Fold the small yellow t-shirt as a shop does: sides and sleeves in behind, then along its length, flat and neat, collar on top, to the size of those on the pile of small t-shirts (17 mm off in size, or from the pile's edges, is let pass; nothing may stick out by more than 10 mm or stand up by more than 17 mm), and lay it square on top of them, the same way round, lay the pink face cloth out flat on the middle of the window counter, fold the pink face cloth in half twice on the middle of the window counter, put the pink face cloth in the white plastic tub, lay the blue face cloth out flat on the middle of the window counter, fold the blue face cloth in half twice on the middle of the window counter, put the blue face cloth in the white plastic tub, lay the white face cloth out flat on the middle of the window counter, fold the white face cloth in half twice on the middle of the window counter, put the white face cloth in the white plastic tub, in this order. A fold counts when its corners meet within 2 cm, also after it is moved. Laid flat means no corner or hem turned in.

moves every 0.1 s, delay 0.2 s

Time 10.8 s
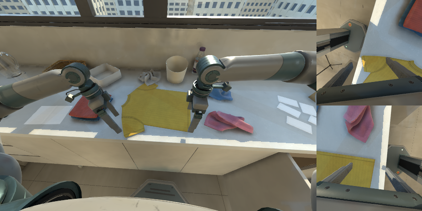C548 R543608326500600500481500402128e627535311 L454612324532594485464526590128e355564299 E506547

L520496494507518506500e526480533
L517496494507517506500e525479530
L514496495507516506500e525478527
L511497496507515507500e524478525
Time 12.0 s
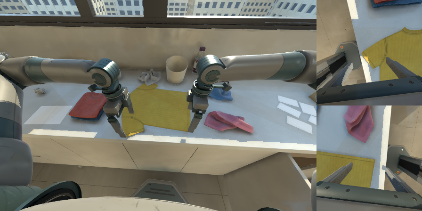C548 R543608326500600500481500402128e627534311 L466609321506600496511503599128e377544324 E506547

L500498499502504503500
L500498499502503502500
hold
hold
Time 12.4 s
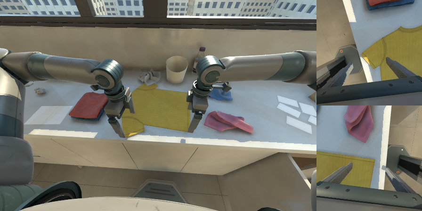C548 R543608326500600500481500402128e627534311 L466608321501600499517501598128e381539326 E506547

hold
hold
hold
L501499498
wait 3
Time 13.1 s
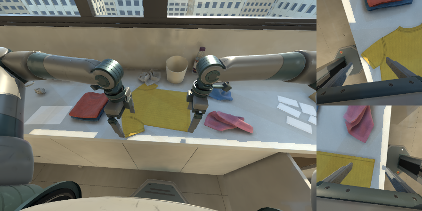C548 R543608326500600500481500402128e627534311 L466608320501600500518500598128e382539327 E506547

R500503498500500500486 L499502499500500501486
R500506498500500500465 L497506498500500501465
R501511497 L496511498
R501513497500500500475 L495513498500500500475
R501516497 L495516498
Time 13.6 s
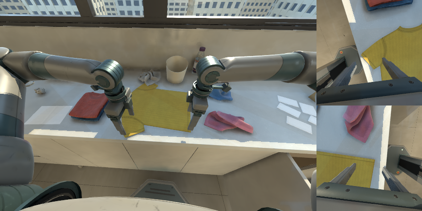C548 R543609326500600500481500402092e627535311 L466609320500600500518500598093e382539327 E506547

R501518497500500500474 L495517498500500500474
R501519498 L495519498e494510497
R500519498500500500491 L496519498500500500491
R500519498 L498519498
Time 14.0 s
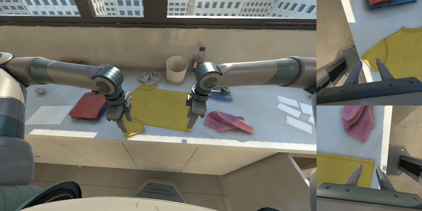C548 R544614325500600500481500402041e627539312 L464614320500600500518500598041e380543326 E506547

R500518498 L499518499
R500518499 L500518499
R500517499 L500516499
R500514499 L500514499
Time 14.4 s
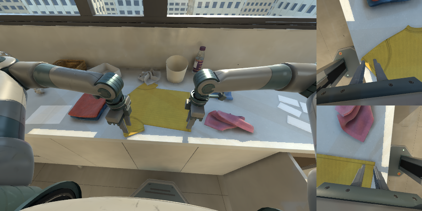C548 R544620325500600500481500402032e627542312 L463620320500600499518501598032e379545326 E506547

R500511499 L500512499
R500507499
hold
hold
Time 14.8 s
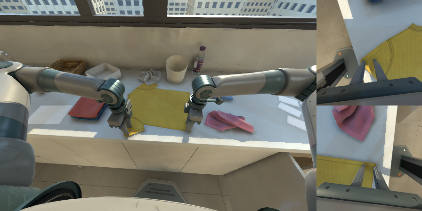C548 R544625325500600500481500402032e627546313 L463625320500600499518501598032e379549326 E506547

hold
R501500499 L500500499
R501501499 L500501499
L500502499
R500502499
L500502499
hold
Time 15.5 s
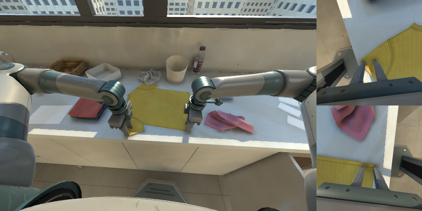C548 R544626325500600500482500402032e627547313 L463626320500600500518500598032e379550326 E506547

hold
R501501500500500500495 L501502500500500500495
R501501501500500500490 L501502501500500500490
R501501502 L501501502
R501501502500500500494 L501501502500500500494
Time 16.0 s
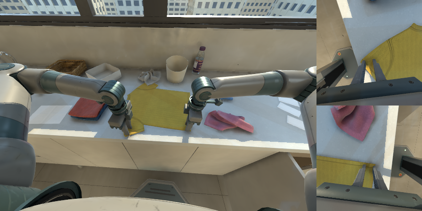C548 R544627325500600500482500402022e627547313 L463626320500600500518500598022e379550326 E506547

R501501503 L501501503
R501501502500500500495 L501501503500500500494
R501501503 L501501503
R501501502500500500497 L501501503501500500497
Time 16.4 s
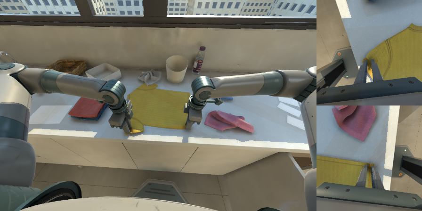C548 R544626326500600500482500402011e627547313 L464626321500600500518500598010e379550326 E506547

R501501503 L501501503
R501501502500500500495 L501501503500500500495
R501501503 L501501503500500500500
L501501503
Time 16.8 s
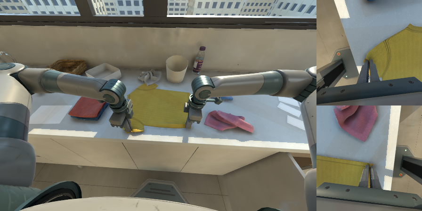C548 R544626327500600500482500402004e627547313 L464626322500600500518500598003e380550326 E506547

R501501502
hold
hold
hold
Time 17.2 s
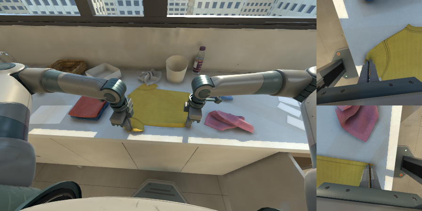C548 R544626328500600500482500402004e627547313 L464626323500600500518500598003e380550326 E506547

hold
R500497499499500500500 L500494500499500500500
R500494500498500500500 L500486501498500501500
R500491500497500501500 L501478502497500501500
R501490501496500501500 L501474504497500501500
R501489501496500501500 L502472507496500501500
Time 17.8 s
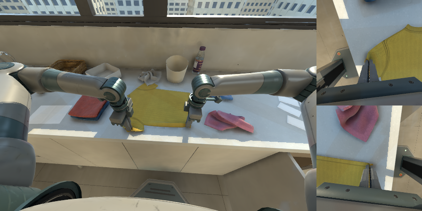C548 R544626328500600499482499402004e627547313 L464625323500600499518501598003e380549326 E506547

R501489503495500501500 L503471510496500501500
R501489504495500501500 L503471515495500501500
R501489506495500501500 L504471520495500501500
R502489507494500501500 L505471525494500501500
